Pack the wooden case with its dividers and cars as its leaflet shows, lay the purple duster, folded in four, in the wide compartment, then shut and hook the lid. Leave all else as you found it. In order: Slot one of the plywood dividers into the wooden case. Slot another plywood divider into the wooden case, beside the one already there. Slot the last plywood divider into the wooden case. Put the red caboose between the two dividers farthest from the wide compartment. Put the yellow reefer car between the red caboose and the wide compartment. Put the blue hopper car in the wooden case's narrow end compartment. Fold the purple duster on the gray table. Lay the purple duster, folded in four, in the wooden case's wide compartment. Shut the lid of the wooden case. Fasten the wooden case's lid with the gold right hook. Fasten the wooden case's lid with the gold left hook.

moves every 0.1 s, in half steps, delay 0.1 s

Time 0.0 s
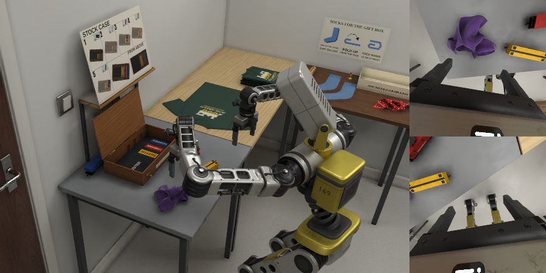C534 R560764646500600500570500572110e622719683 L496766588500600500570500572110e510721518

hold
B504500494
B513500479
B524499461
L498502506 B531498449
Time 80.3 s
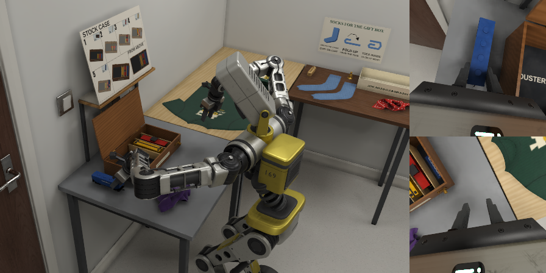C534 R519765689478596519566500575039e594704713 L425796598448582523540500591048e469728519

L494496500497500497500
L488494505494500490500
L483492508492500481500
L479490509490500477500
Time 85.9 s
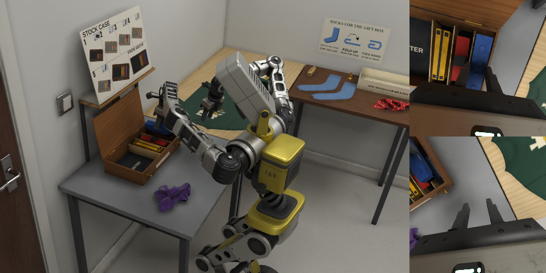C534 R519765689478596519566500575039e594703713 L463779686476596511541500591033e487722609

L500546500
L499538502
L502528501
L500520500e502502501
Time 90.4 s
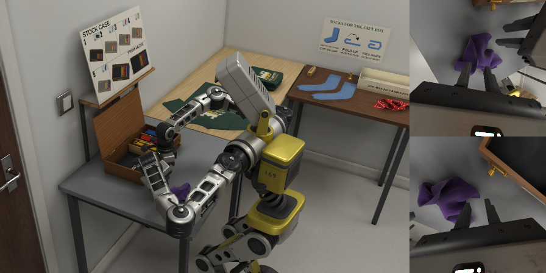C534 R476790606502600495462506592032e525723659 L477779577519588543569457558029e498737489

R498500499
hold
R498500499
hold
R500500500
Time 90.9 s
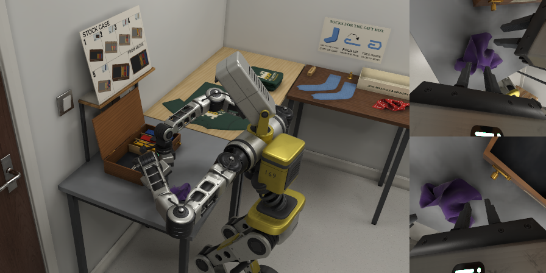C534 R476790605502600495462506592032e525723659 L477779577519588543569457559029e498737489

hold
hold
R500510500 L501510504
R501520498502498501500 L506522510
R501534498 L509534515
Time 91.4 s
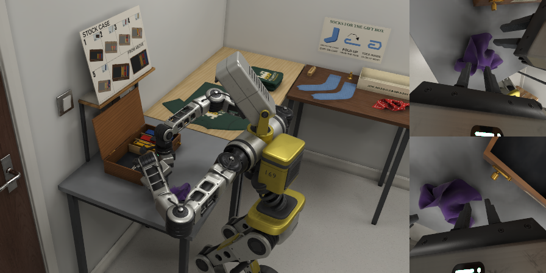C534 R476792605502600495461505592032e525724658 L477782578519588542569457559029e497737489

R501544496 L511542520501500498500
R501540498 L509538519
R500530500 L507530514
R500522500 L506522510
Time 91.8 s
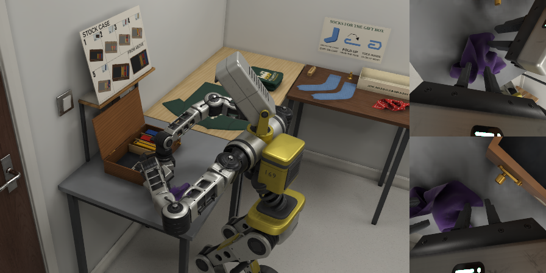C534 R476801605502600496461505592032e524729658 L480790582520588543568456558029e494736491

R500518500 L504516507
R500510500 L501508504
R500504500 L499504502
hold
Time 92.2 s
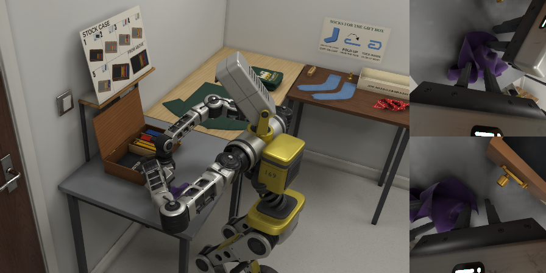C534 R476802605502600495461505592032e524730657 L480792583520588543568456558029e493736492

hold
hold
R500504500501500498468 L500500500502500501470
hold
hold
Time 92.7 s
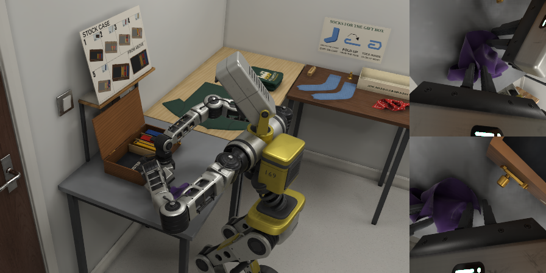C534 R476802605502600495461505592002e524730657 L480792583520588543569456558002e493736491

hold
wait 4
R501500504 L499496502
R501488504502498501500 L499486502500502500500
R502464509e504468507 L502466507
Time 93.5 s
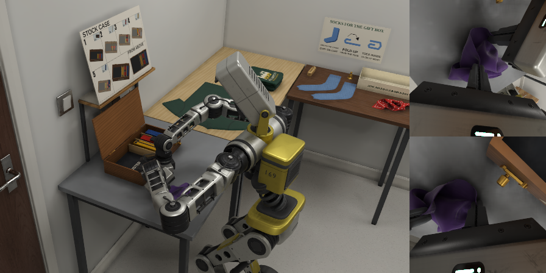C534 R476801605502600496461505592002e524730657 L480791583520588543569456558002e493736492

R506438518500498500500 L502446515499504502500
R508424531500494500500 L504432526500512506500
R512418540500486500500 L505424536503522511500
R514414549500480500500 L507420543505530514500
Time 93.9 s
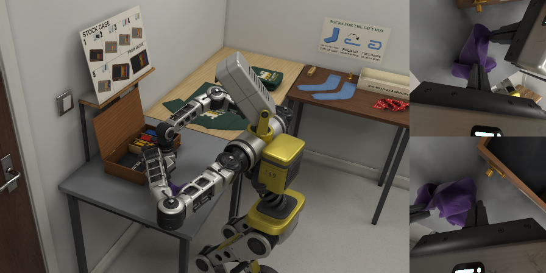C534 R478786611502600496456504590002e527720664 L481777588519589542576459551002e488733495

R515416554502480501500 L506420549505530514500e455458544
R518420558502482501500e529454545 L507424553506530516500
R519422561502480501500e533456546 L506426557506532518500
R520426565502480501500e535464547 L506430562506536516500
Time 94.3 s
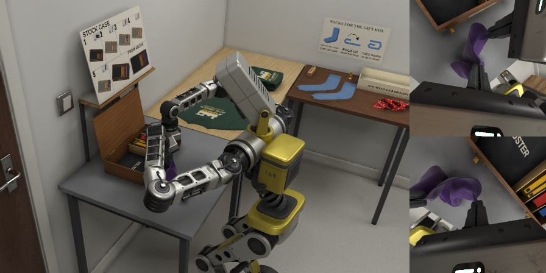C534 R482765626501600497441503581002e534710675 L482757602518589541592469526002e478722507

R521430568500478500500e537470547 L504432563506538516500
R523432570500478500500 L504436563506536518500
R525434571502476501500 L506444564506534518500
R524438575502476501500 L503456559506532516500
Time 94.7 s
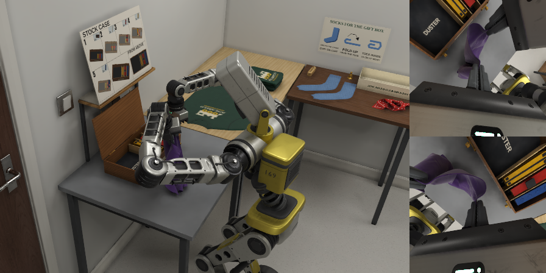C534 R487752639501600498429502571002e542704685 L483745614518590539598480502002e471711522

R525442577502476501500 L501468552505528512500
R529448580502474501500e548484539 L501474550505528512500
R532452583502472501500e549486540 L502474554505530514500
R532462583502472501500e548496539 L502476556505530514500
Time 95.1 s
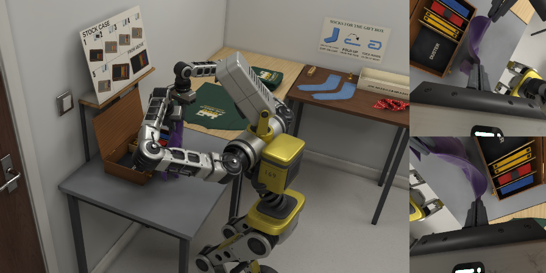C534 R493740657501600499417501555002e553701695 L484739626518591538597490479002e468706535

R529472578502474501500e545496535 L500480556505530514500
R523480562502480501500e539490523 L500486548505526512500
R516488540502486501500e530488512 L502490533504518509500
R509494521502492501500e517492507 L499496518503510505500
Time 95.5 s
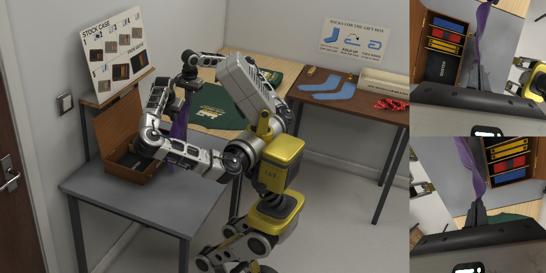C534 R498735671500600500409500542002e561700700 L484735636517591537592499460002e468703546

L498498508501504502500
hold
R500500500
hold
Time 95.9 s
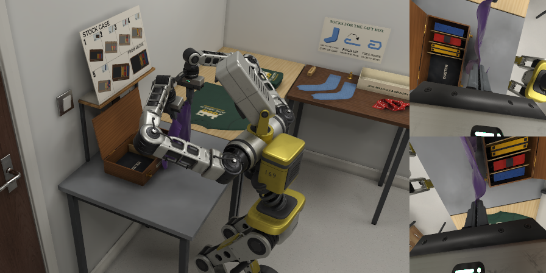C534 R499735672500600500409500541002e562699700 L484735637517591538591500459002e467703547

hold
hold
hold
hold
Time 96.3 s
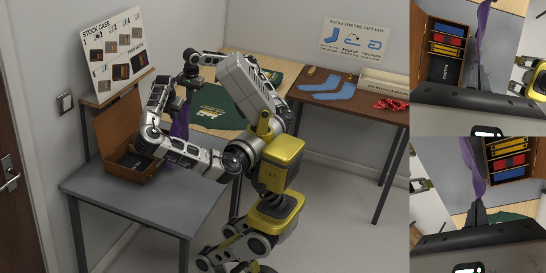C534 R499735672500600500409500541002e562699700 L484735637517591538591500459002e467703547

hold
hold
hold
hold
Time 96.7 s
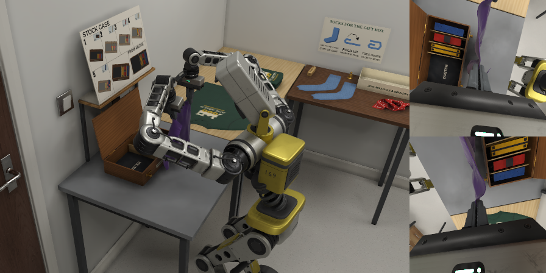C534 R499735672500600500409500541002e562699700 L484735637517591538591500459002e467703547

hold
hold
L499498498500500500509
L498498493
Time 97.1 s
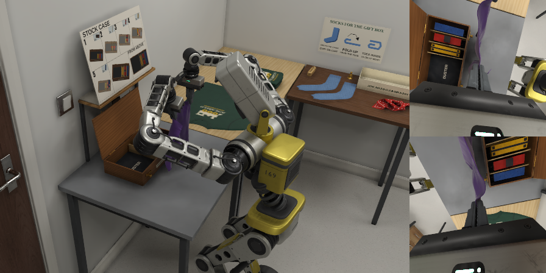C534 R499735672500600500409500541002e562699700 L484735637517591538591500459002e467703547

L496500491
L495500488498500501500
L489500479488500505500
L486500467479500509500
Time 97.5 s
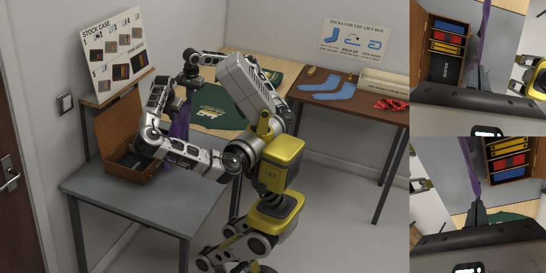C534 R499735672500600500409500541002e562699700 L482735634515593534591500459002e468703545

L482502460474500512500
L479502453472500513500
L478500451470500513500
L478500451470500513500
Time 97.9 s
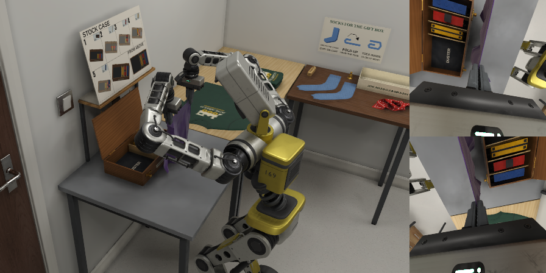C534 R499735671500600500409500541002e562699700 L478735625507599516591500459002e469700547

L480500458474500512500
L484500467479500511500
L491500481486500507500
L496500491
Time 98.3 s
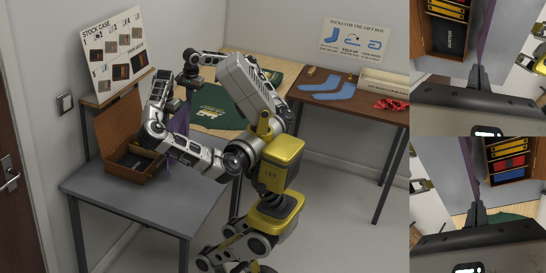C534 R499735671500600500409500541002e562699700 L475735618500600501591500459002e470698548

Le505494497
hold
hold
hold
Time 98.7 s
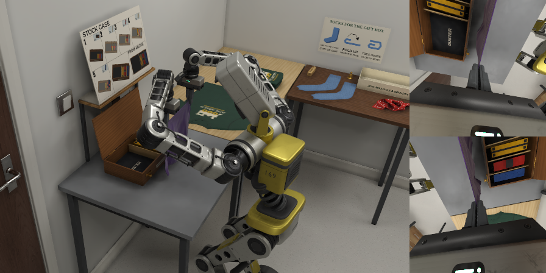C534 R499735671500600500409500541002e562699700 L475735618500600500591500459002e471697547

hold
hold
hold
hold
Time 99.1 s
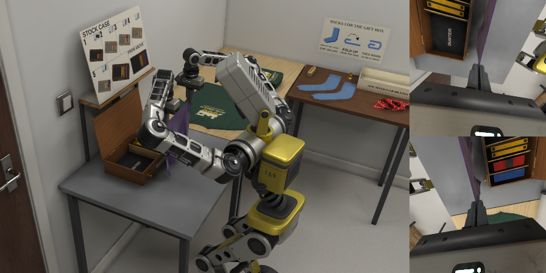C534 R499735671500600500409500541002e562699700 L475735618500600500591500459002e471697547

hold
hold
hold
hold
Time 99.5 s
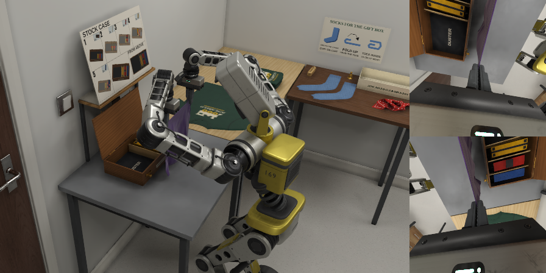C534 R499735671500600500409500541002e562699700 L475735618500600500591500459002e471697547

hold
hold
R513506499 L508506494500500500490
R524510494 L521512489
R538518487 L538518483
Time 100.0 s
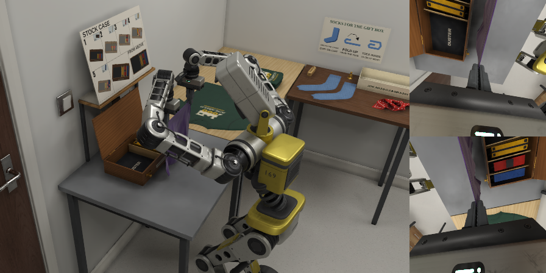C534 R500736671500600500409500541002e564700702 L476736617500600501591500458002e471697546

R549524480 L549524478
R554530477499500498500e530504518 L554530475499500498500
R556536477499500496500 L552536474497500497500
R553538481499500496500 L550538476497500495500
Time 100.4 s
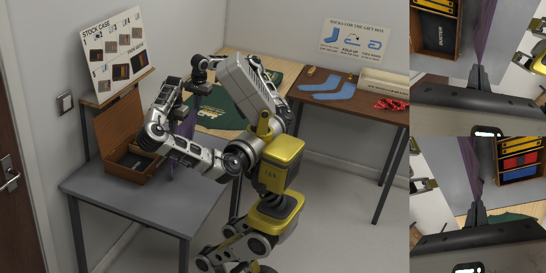C534 R510741666500600500409500541002e570701706 L487741613501600500591500458002e470698543

R551542480498500493500 L549542478497498495500e499504489
R551548480496500491500 L550548476496500493500e498506491
R551556480497500489500 L550556476495500488500e493514496
R551560480495500486500 L550560476493500486500
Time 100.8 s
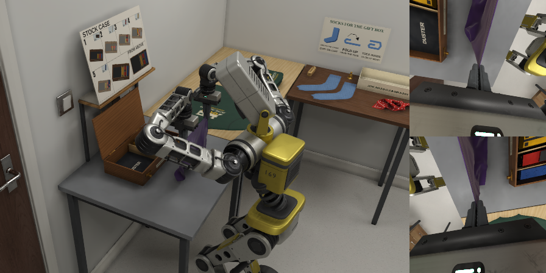C534 R521751661505600498409505540002e573705709 L498751608505600498591495459002e469700541

R549562480495500486500 L548562475493500486500
R548562482495500486500 L547562477493500486500
R548560482494500484500 L547560477493500486500
R548556482494500484500 L547558479491500485500
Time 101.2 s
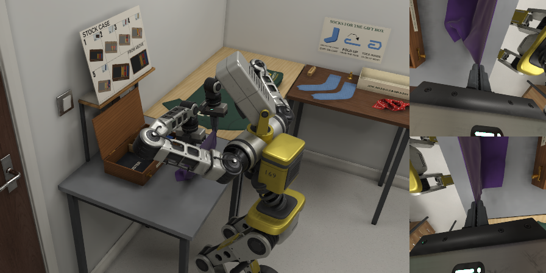C534 R531764657514599494410516540002e574711712 L508764603515599494590484459002e467706543

R546556483494500484500e500524506 L545556479492500483500e490524514
R544554483492500483500 L543554478492500483500e491524512
R543550485492500483500 L541552478492500483500
R534540488495500486500 L533540484493500488500
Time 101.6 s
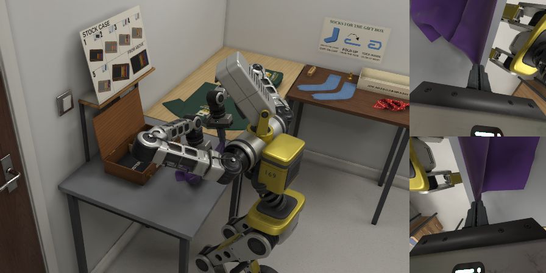C534 R542777652527595487413530539002e574717713 L518777599528595488587470461002e464712546

R523528492499500489500 L524526488496500491500
R513514497 L512514493
hold
hold
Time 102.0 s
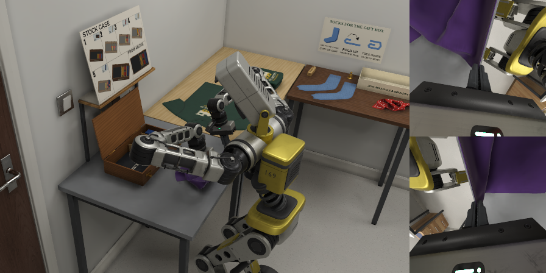C534 R545781651531594487414534538002e573720714 L521781597531594487586466461002e463714547

R502502501 L501502496
hold
hold
hold
R492494506501500502500 L491494502499500504500
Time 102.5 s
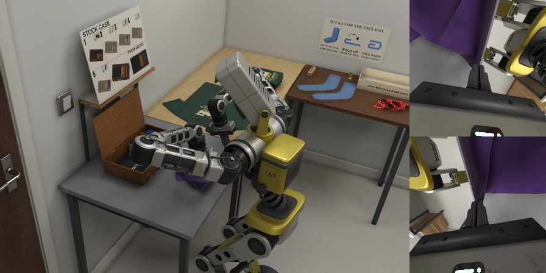C534 R545781651531594486414534538002e573720714 L521781597531594487586466461002e463714547

R480484513504500509500 L480484507501500511500
R461472521509500519500 L460472516508500519500
R445462527514500526500 L444462523512502526500
R436454531515500529500e506464493 L433456526513500530500e517462484
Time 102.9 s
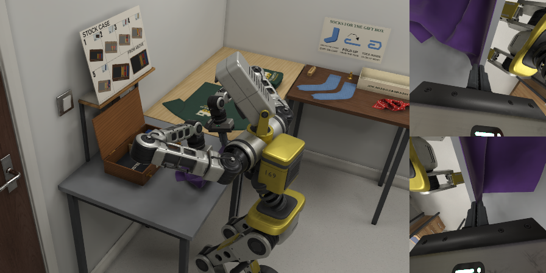C534 R539777654521597490411523540002e574716713 L515777600522597491589477460002e465710545

R433450534513500528500e506464491 L431450527513500530500e518462486
R436446533512500524500 L435446526508500523500e514470487
R439442529508500517500 L438442525506500516500
R443440528506500508500 L442440522
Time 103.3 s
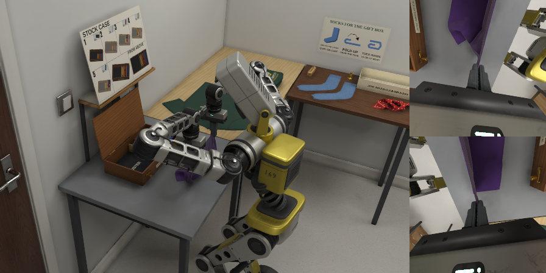C534 R524765660502600499409503541002e574709711 L501766607503600500591497459002e468703542

R448438526 L447438521501500504500
R450436526502500501500 L447436521
R450434526 L449436522
R450434524 L449436520
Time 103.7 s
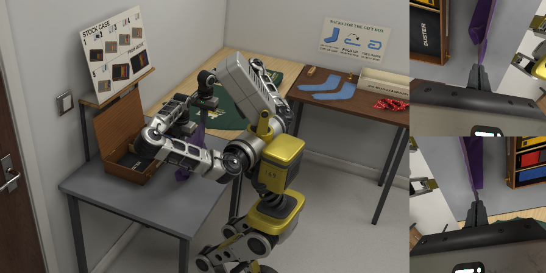C534 R513752665500600500409500541002e569705707 L489752612501600501591500459002e469701542

R450434524e476472473 L449434520e510478515
R455436523e477470471 L454436519e511476520
R459440522 L458440518e509480521
R469454517 L468456512
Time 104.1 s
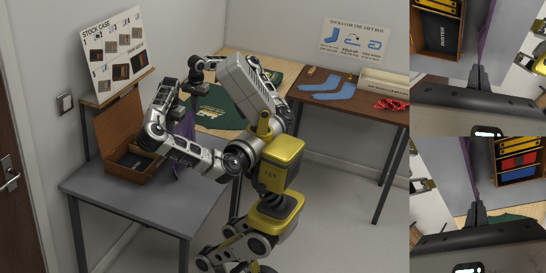C534 R501736670500600500409501541002e564699701 L478736617501600501591500459002e471697546

R481472509 L480474507
R492486506 L491486502
L496494501
hold
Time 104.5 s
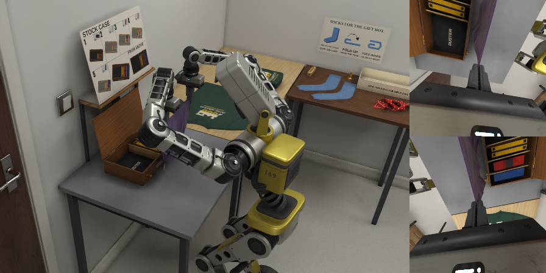C534 R499732671500600500409500541002e562698699 L475732618500600501591500459002e471696548

hold
hold
hold
hold
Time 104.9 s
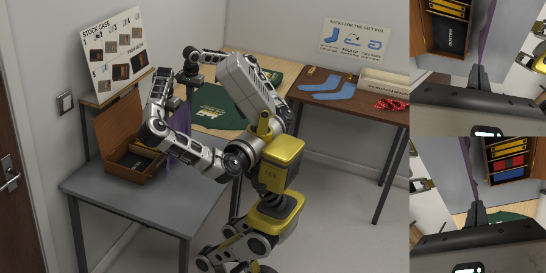C534 R499732671500600500409500541002e562698699 L475732618500600501591500459002e471696548

hold
hold
hold
hold
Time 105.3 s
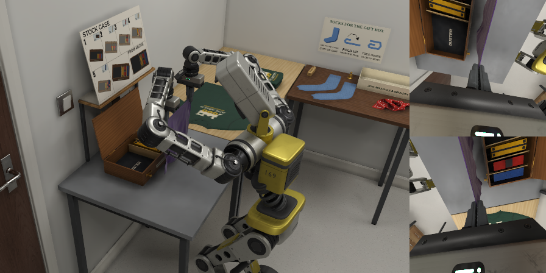C534 R499732671500600500409500541002e562698699 L475732618500600501591500459002e471696548

hold
hold
hold
hold
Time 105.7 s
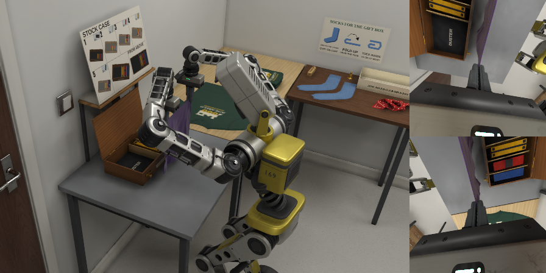C534 R499732671500600500409500541002e562698699 L475732618500600501591500459002e471696548

hold
hold
hold
hold
